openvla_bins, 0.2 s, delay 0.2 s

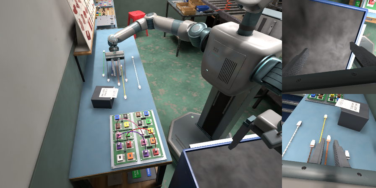R -161 -131 1085, 16 97 -18, -98 14 -13, 27. L 311 198 432, 1 72 70, -47 -61 63, 128. Base. Camera 1509, -1 -72 -70

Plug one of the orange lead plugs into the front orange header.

128 130 127 128 128 128 54 128 128 128 128 128 128 255 128 128 128
